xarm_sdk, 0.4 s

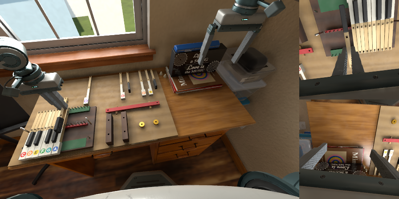R 526 -309 282, 0 0 -100, 0 100 0, 128. L 468 351 123, 1 0 -100, -10 100 -1, 12. Base. Camera 129 -6 576, 61 -5 -79, -8 -100 0
right.set_servo_cartesian([526.2, -308.7, 281.6, 180.0, -0.1, 180.0])
right.set_gripper_position(850)
left.set_servo_cartesian([468.1, 351.0, 122.6, -179.7, 0.4, -174.3])
left.set_gripper_position(77)
base.move(0.0, 0.0, 0.0)

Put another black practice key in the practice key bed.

right.set_servo_cartesian([527.1, -308.8, 281.2, 179.9, -0.1, 180.0])
left.set_servo_cartesian([452.2, 360.7, 100.9, -179.9, -0.1, -174.3])
left.set_gripper_position(52)
